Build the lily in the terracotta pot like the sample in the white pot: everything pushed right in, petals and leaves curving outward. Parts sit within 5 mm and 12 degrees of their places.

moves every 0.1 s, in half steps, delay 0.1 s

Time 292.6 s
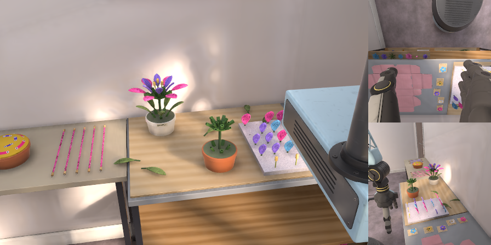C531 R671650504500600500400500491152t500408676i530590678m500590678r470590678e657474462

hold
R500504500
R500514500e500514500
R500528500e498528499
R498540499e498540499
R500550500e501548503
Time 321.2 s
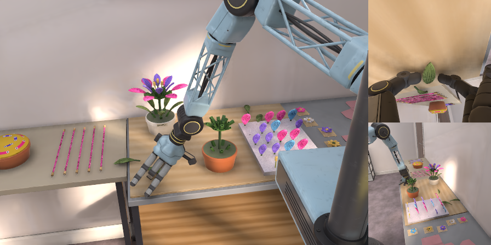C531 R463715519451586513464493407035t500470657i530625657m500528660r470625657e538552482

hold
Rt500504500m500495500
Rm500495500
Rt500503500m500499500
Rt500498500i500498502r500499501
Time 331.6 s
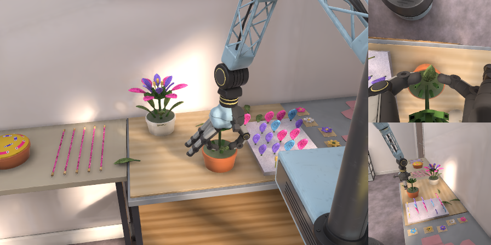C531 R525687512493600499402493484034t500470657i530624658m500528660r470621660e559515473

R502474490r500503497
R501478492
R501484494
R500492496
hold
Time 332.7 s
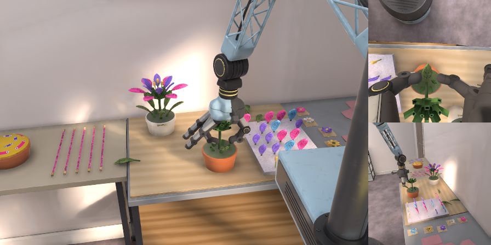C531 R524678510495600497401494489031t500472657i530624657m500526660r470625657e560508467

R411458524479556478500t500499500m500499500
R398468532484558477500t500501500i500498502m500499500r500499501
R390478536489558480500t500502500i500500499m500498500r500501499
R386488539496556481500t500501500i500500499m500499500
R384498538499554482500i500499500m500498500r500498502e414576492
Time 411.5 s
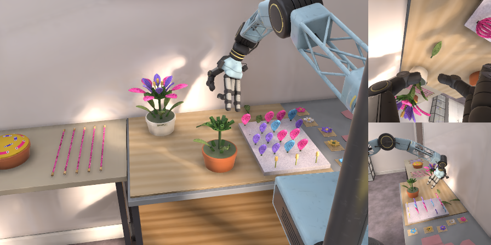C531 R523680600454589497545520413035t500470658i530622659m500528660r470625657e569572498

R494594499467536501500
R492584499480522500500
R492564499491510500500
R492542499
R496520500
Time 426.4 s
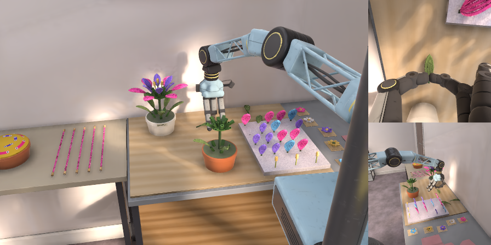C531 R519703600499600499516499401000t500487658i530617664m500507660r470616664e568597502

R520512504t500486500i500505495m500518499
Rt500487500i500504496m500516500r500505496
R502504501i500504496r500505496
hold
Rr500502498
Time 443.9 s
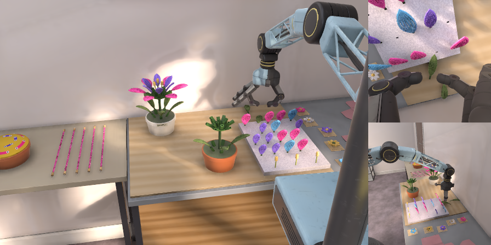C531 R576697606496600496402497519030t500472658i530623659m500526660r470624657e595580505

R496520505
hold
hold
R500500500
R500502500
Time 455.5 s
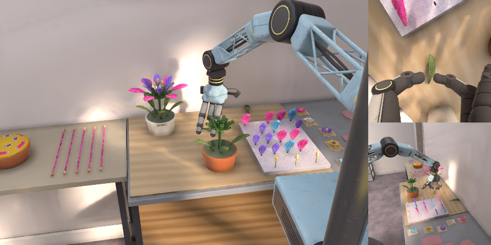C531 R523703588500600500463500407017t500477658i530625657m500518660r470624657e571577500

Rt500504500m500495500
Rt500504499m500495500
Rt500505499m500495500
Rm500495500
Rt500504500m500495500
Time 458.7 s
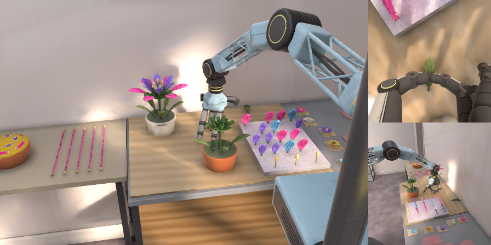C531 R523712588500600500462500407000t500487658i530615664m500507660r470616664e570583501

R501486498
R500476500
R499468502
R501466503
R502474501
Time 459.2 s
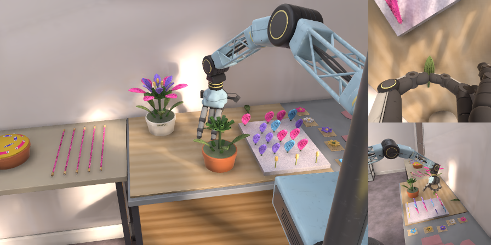C531 R523707588500600500462500407000t500487658i530615664m500507660r470616664e571580500

R500484500
hold
hold
hold
R515496496499498508500m500498499
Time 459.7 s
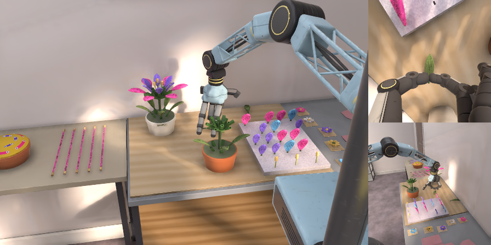C531 R523703588500600500462500407000t500487658i530615664m500507660r470616664e571577500

R526494492497496516500t500497500i500503498m500503500r500502498
R529500493498498514500t500490500i500506495m500512500r500506495
R518512493t500486500i500508494m500518500r500509493
R506512496t500487500i500507494m500516500
hold
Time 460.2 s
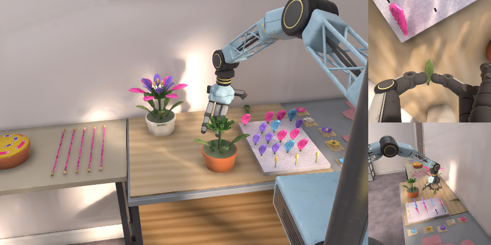C531 R528704587492600499464496407012t500480658i530620661m500516660r470620661e580574501

R504498502
hold
Ri500501500
hold
hold
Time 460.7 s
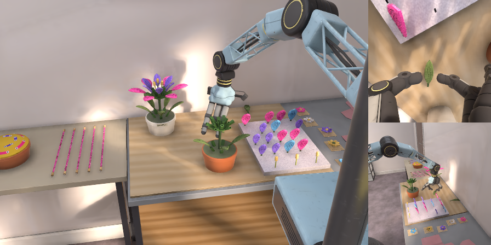C531 R528704587492600499464496407031t500472658i530625657m500526660r470624657e580575501

hold
hold
R500508500
R500518500
R501528498
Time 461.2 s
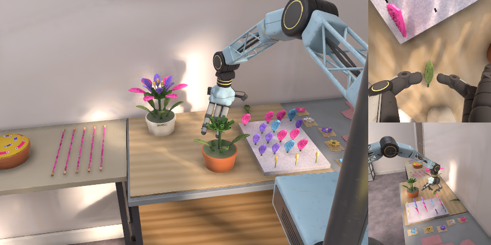C531 R528705587492600499464496407031t500472658i530625657m500526660r470624657e580575501

R501532498
R500532500
R500532500
R500526500
R500516500
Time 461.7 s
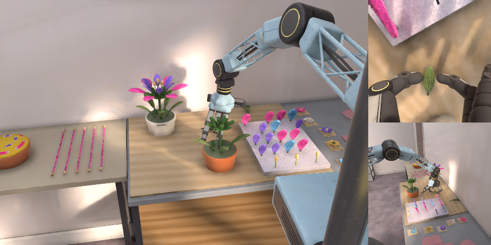C531 R528714586492600499464496407031t500472658i530625657m500526660r470624657e579581503

hold
R501502498
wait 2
Rt500502500m500498500
Rt500506500m500495500
hold
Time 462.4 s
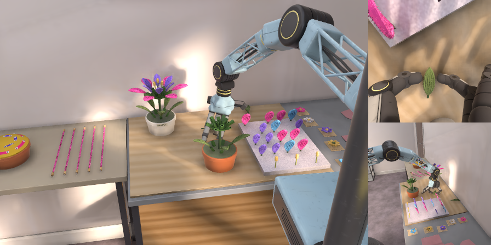C531 R528715586492600499464496407031t500472658i530625657m500526660r470624657e579582503

Rm500495500
Rt500503500m500495500
Rt500502500m500495500
Rt500498500m500499500
Rt500499499i500498502m500499499r500498502
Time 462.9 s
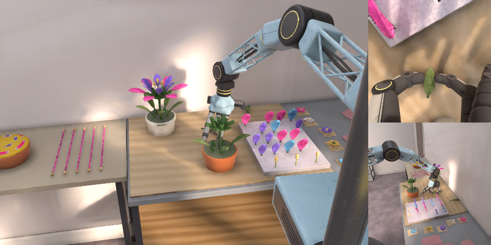C531 R528715587492600499464496407019t500477658i530625657m500520660r470624657e579582503

Ri500497503r500496503
Rt500502499i500496503m500497499
Ri500497503r500497502
Ri500498502r500496503
Ri500496503r500496503
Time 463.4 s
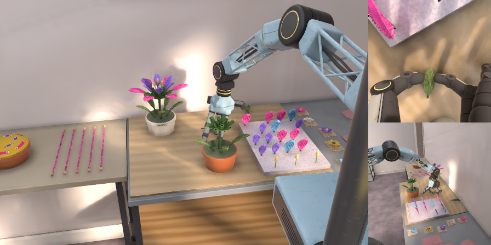C531 R528715587492600499464496407019t500476657i530621660m500519660r470620661e579582503

Ri500498502r500496503
R500494500i500499500
R500486500
R500474500
R502464501t500501500m500499500
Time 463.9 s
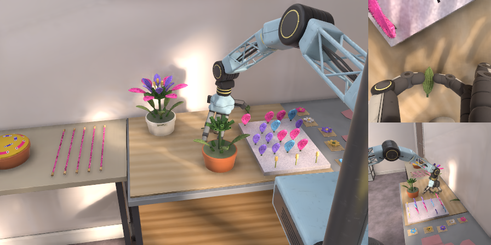C531 R528714587492600499464496407017t500477657i530616665m500517660r470616664e579581503

R502454501i500510491r500509493
R500452500t500505501m500496501
R498458499
R498470499t500502500m500499500
R500486500i500505495m500498498r500498501
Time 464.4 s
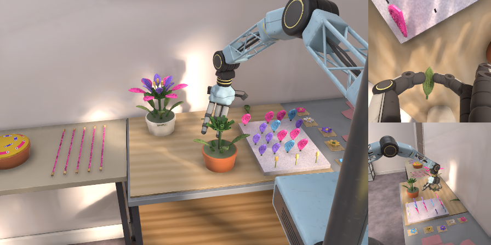C531 R528703587492600499464496407013t500480659i530618663m500516661r470624658e580574501

Ri500503497r500496504
R500500500i500502498r500494505
Ri500502498r500494505
hold
hold
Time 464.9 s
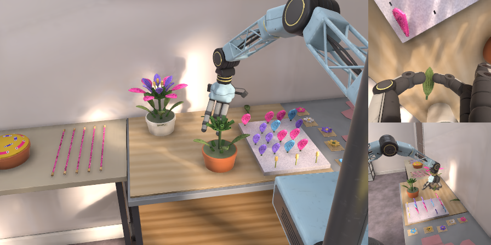C531 R528701587492600499464496407013t500479658i530616664m500516660r470619662e580573501

R501480498500492496500
R502458495501484487500
R503440488500466476500
R507436479499450467500
R510438472499438462500
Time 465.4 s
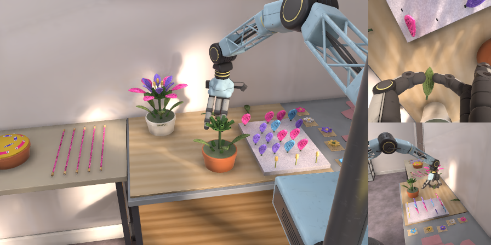C531 R529694585501600499476499403013t500479658i530615665m500516660r470617663e577568499

R518440464499432462500
R522446455499428467500
R525452450502424470500
R526460446504424476500
R523466443507424479500
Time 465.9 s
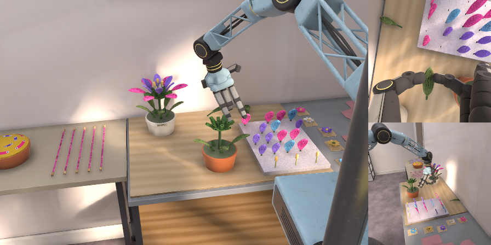C531 R534680576528595510536499407013t500479658i530615665m500516660r470617663e569551489

R521480442512426483500e492406435
R518490440515430487500e484414432
R507506440516442489500e472436440
R498522445516456494500e459460449
R492530455510474498500
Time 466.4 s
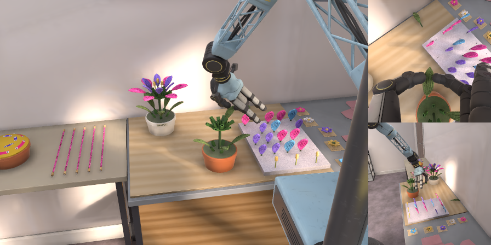C531 R538675562526588539585499447013t500479658i530615665m500516660r470617664e566529473

R490526467503490499500
R494514484
R498506495
hold
R502500501500500500500
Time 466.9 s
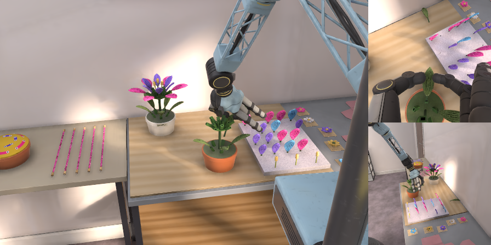C531 R536680555522586546590500457013t500479658i530615665m500516660r470617664e560527469

hold
hold
hold
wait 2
R500500496506500496500
R497498492511500494500
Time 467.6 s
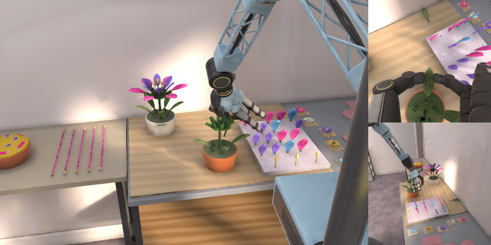C531 R537680555522586546590500457013t500479658i530615665m500516660r470617664e560527469

R494498489514498493500
R495498491511498494500
R500502496
R501502498
hold
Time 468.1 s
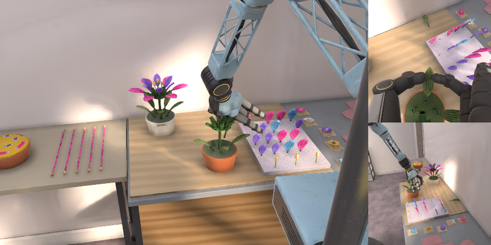C531 R536680553525581554591499458013t500479658i530615665m500516660r470617664e552527464

hold
hold
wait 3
R498500499
R496502498
R495504496
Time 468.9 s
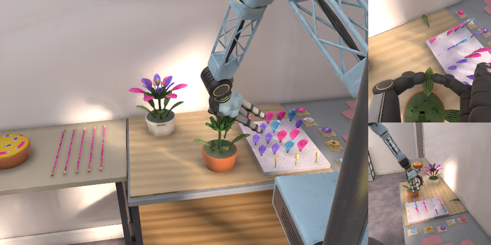C531 R536680553525581553591499458013t500479658i530615665m500516660r470617664e551527464

R496506494
R498508495
R500506496
R499504497
hold
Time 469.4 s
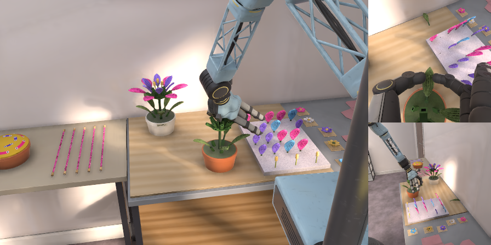C531 R535682552525581553591499458013t500479658i530615665m500516660r470617664e550528465

hold
hold
hold
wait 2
R501502498497502503500
R500502496491502505500
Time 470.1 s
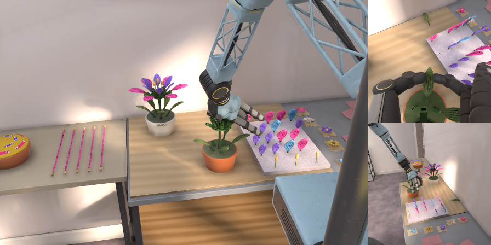C531 R535682552525581553591499458013t500479658i530615665m500516660r470617664e550528465

R501500494488500508500
R499498493488500508500
R495498491488500508500
R494502493488500508500
R496504494489500506500
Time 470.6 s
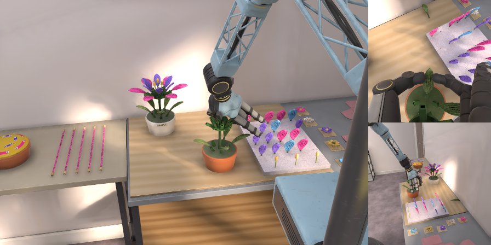C531 R534682550521586546590500457014t500479658i530615665m500516660r470617664e557527467

R498504495491500505500
R498504495492498503500
R496506494494498504500
R499506497497500503500
hold
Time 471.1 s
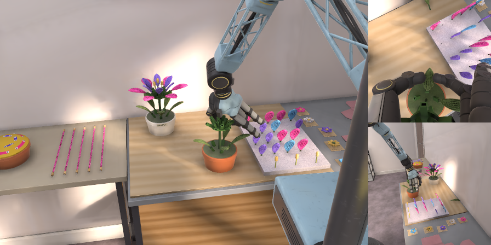C531 R533683549518590539591501458014t500479658i530615665m500517660r470617664e564527471

hold
R499502497
hold
hold
hold
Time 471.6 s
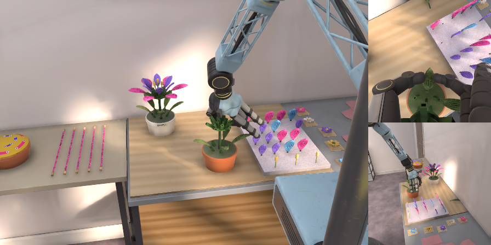C531 R533684549517591539591501458015t500479658i530615665m500517660r470617664e564527471

hold
hold
hold
hold
Rt500501499i500503498m500499499
Rt500501500i500501500m500499500
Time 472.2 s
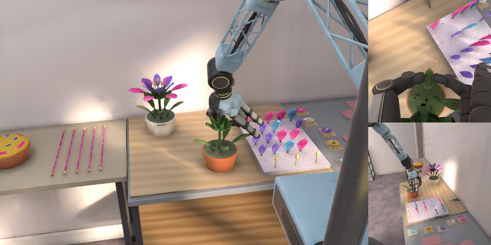C531 R533684549517591539591501458015t500479658i530615665m500517660r470617664e564527471

Rt500499500m500501500
hold
Rt500498500m500502500
Rt500498500
Rt500495500i500502498m500505500r500501499
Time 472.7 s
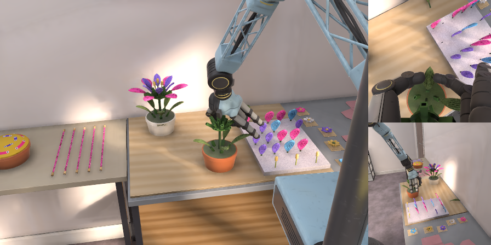C531 R533684549517591539591501458017t500478659i530615665m500518661r470617664e564527471

Rt500493500i500506495m500508500r500505496
Rt500495500r500506495
Rt500497499i500505496r500506495
Ri500505496
Ri500505496r500503498
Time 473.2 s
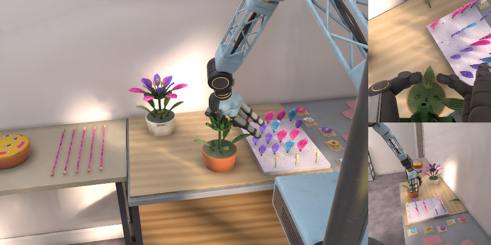C531 R533684549517591539591501458030t500472658i530617663m500526661r470622659e564527471

R500498500
R502494501i500505495
R503488503
R506482507i500504496
R505476509i500503497
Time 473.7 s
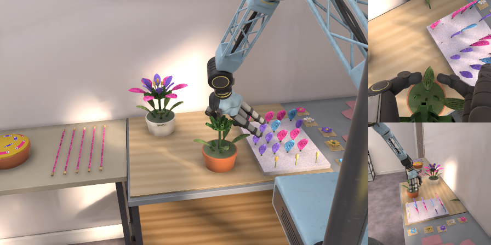C531 R533683549517591539591501458032t500471657i530621660m500526661r470625657e565526471

R506472511i500503497
R505474509i500503497
R504484506i500503497
R501492503i500503497
Ri500503497
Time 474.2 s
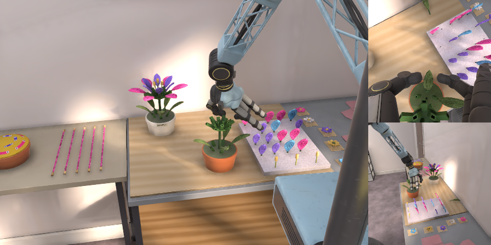C531 R535677551517591539591501458032t500471657i530619662m500526661r470625657e568524470

Ri500506494
hold
hold
R506486511502510505500t500499500m500501499
R512472523504522511500
R518468539506540516500
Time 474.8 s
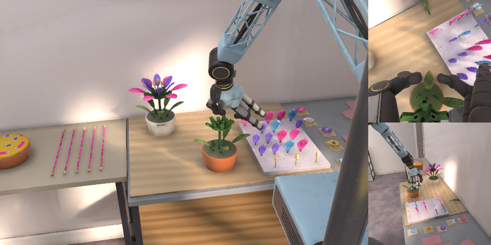C531 R535676552517591539590502456032t500471657i530619662m500526661r470625657e569523469

R522474554508556521500
R526482569508566526500
R531488577508570526500
R533494583508570526500
R533500584508568526500
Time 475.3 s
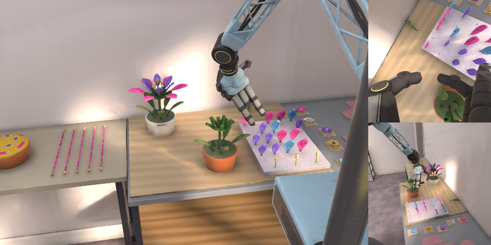C531 R541669566518592536555521419033t500471657i530619662m500527660r470625657e573525473

R534504587510568526500
R535506588510568526500
R535512590509568528500
R535516590508566527500
R536520591508566527500
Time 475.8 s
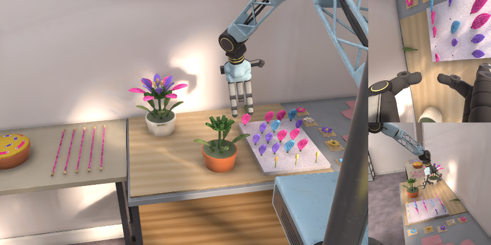C531 R549671589517594531490533406033t500471657i530619662m500527660r470625657e577537483

R536526591508566527500
R534534587507566529500
R534540585507564529500
R532548582506564531500
R530556577504564530500
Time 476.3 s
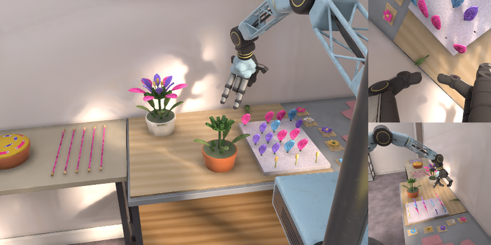C531 R557677610511596528436528428033t500471657i530619662m500527660r470625657e582558496

R526568569501562531500
R523576563501558531500
R518576549501546527500
R512572536502534521500
R504558519503520512500
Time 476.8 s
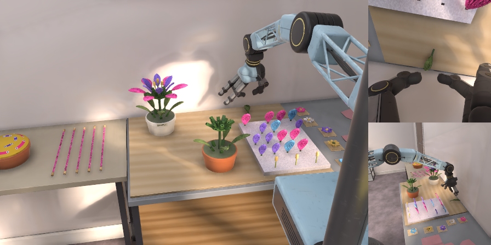C531 R564693628499597525403505476033t500471657i530619662m500527660r470625657e588589505

R502542510503508508500
R500520504
R501508503
hold
hold
